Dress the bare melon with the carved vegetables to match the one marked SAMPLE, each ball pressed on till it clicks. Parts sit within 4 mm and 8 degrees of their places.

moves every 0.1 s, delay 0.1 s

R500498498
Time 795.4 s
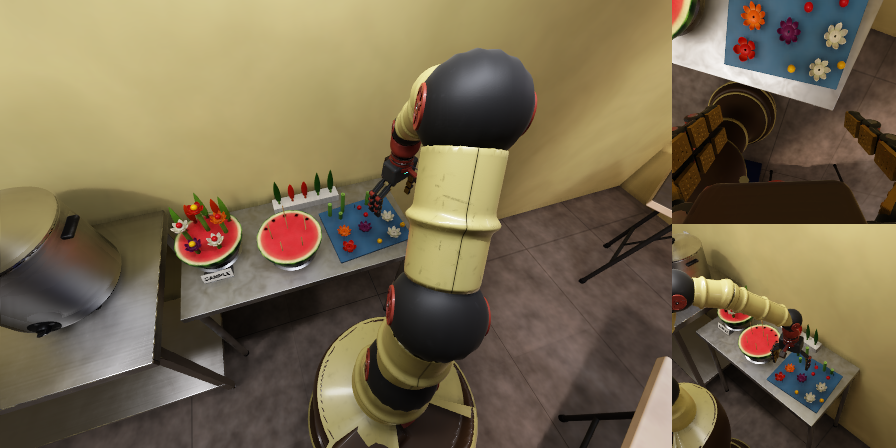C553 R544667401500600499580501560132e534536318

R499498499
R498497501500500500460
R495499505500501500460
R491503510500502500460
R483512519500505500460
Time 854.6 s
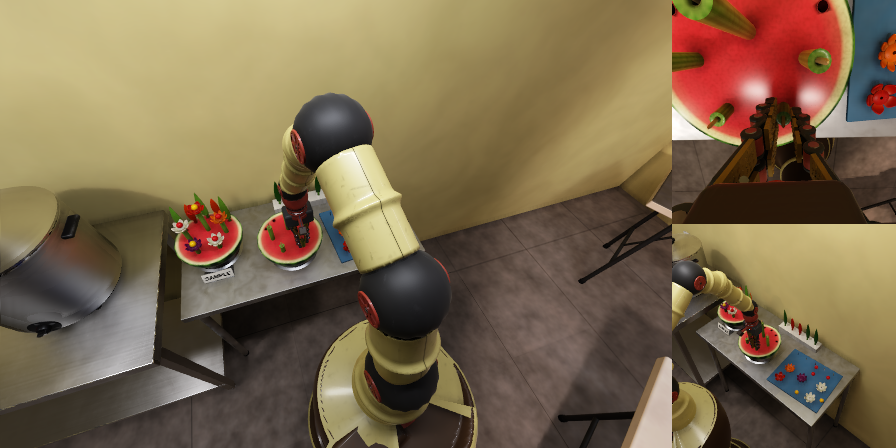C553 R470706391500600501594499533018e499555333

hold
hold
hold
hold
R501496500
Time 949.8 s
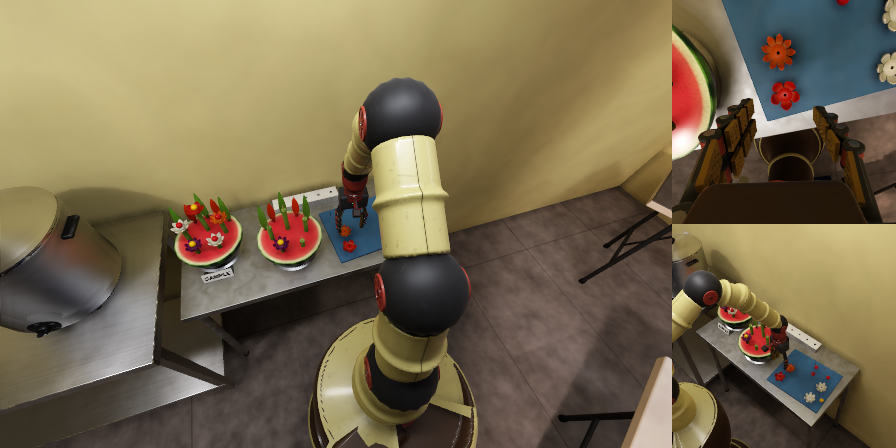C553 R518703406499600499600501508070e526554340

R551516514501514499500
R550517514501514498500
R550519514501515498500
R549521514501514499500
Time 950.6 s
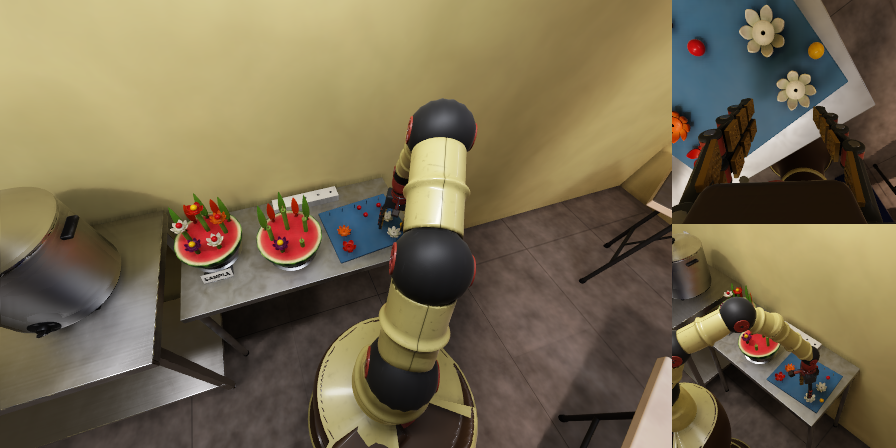C553 R558721418499600499595501470070e546571354

R506509501
R501503499
hold
R500499499
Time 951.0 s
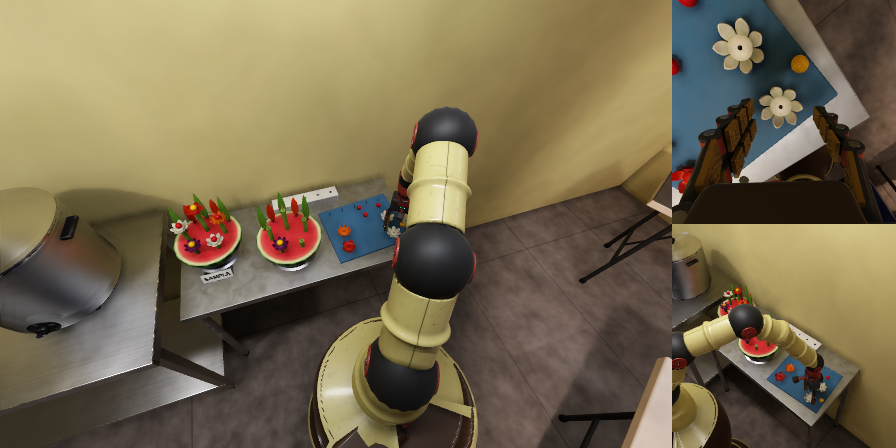C553 R561725419500600500595500470070e547573356

hold
hold
hold
hold
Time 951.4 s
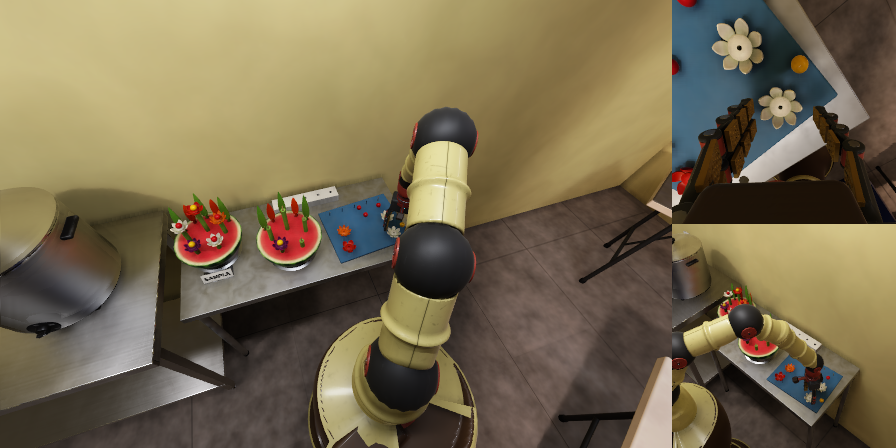C553 R561726419500600500595500470070e547574356

R498498498
hold
hold
hold
R499502499
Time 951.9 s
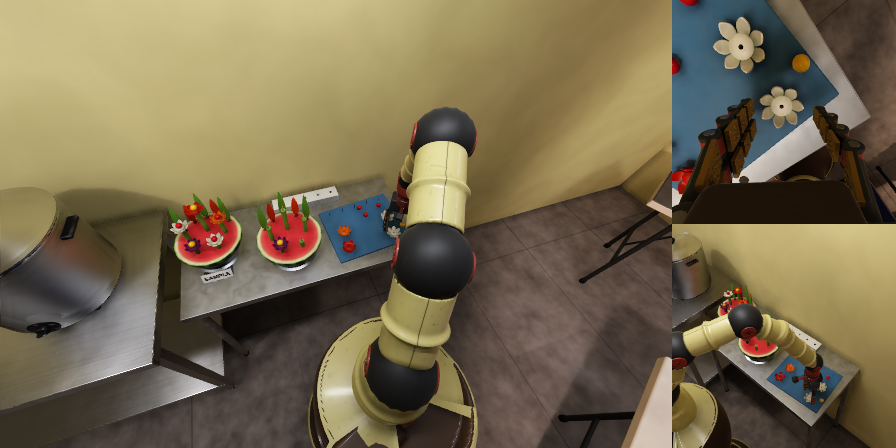C553 R561726419500600500595500470070e547573356

R499507500
R499511500
R499510500
R499509498
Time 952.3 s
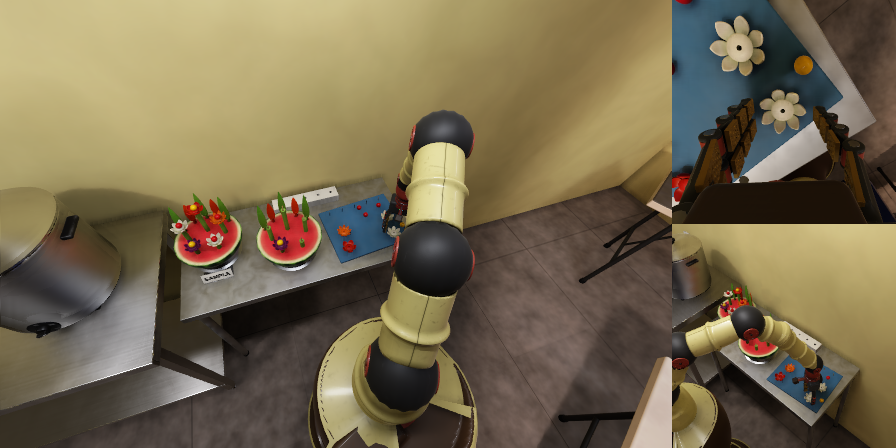C553 R560730419500600500595500470070e547577358

R500506498
R500502498
hold
R500498498501500500482
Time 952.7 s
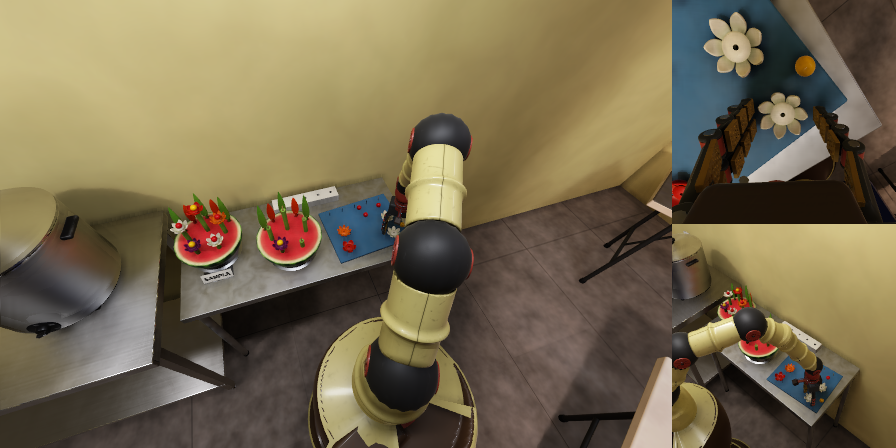C553 R560732419500600500595500470070e547578359

R500498499
hold
hold
hold
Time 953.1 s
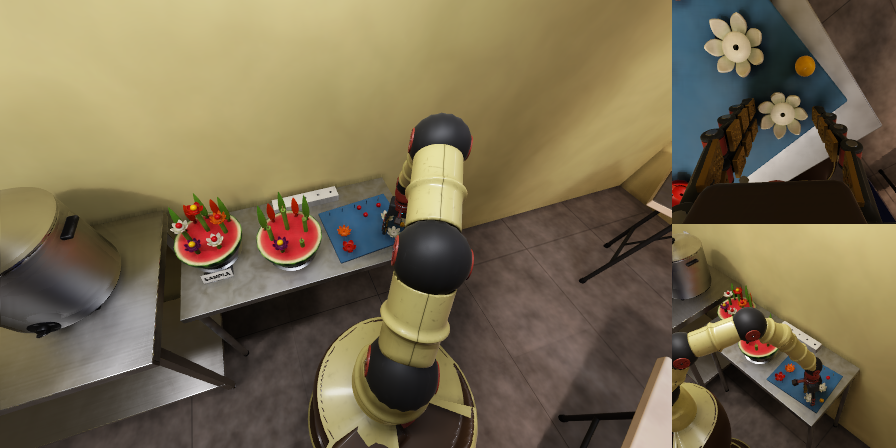C553 R560732419500600500595500470060e547578359

hold
Re500502507
hold
hold
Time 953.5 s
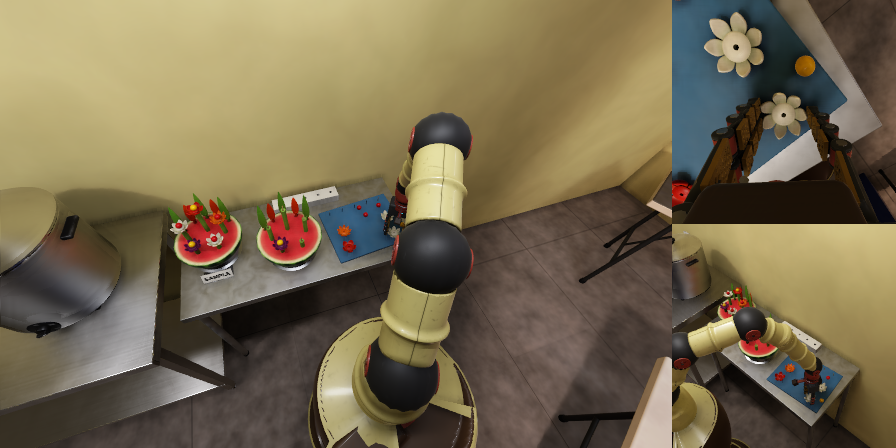C553 R560732419500600500595500470053e548578359

R500498498500500500497
hold
hold
hold
hold
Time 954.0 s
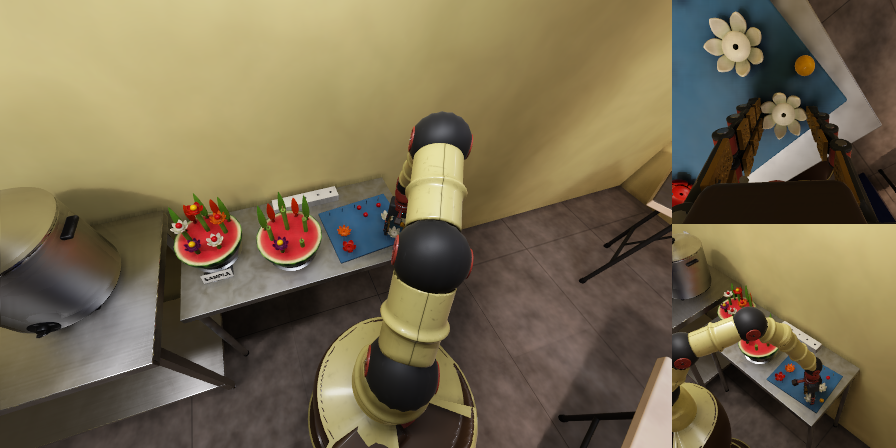C553 R560732419500600500595500470053e548578359

hold
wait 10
R499497499
R499493499
R500484499
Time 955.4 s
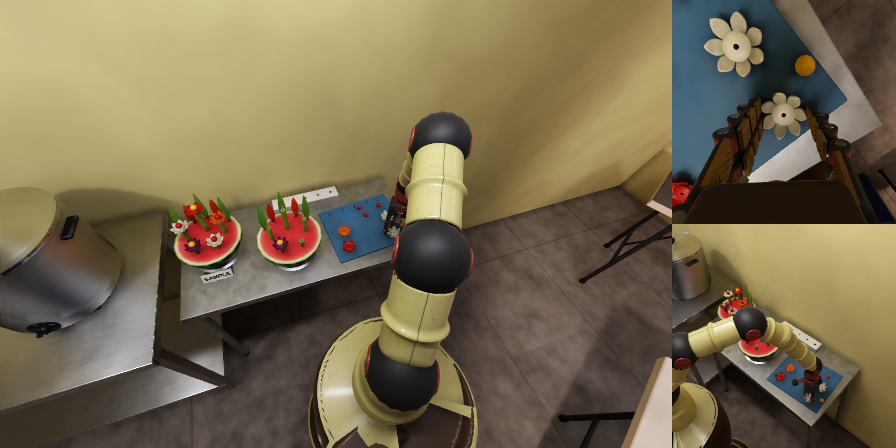C553 R560731419500600500595500470052e547577358

R500473497
R499460490500501500500
R497451482500503500500
R492449474500504500500
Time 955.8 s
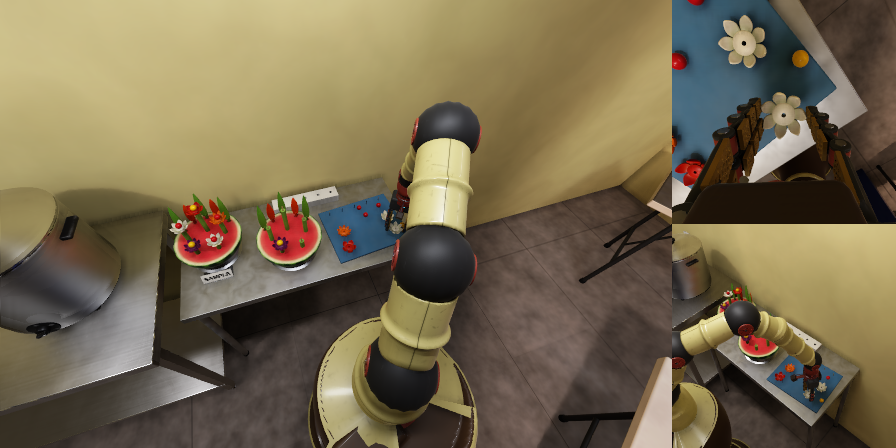C553 R559714414500600501594500467052e546565350

R486454468499504500500
R479461464499504500500
R473467462499504500500
R466473462499504500500
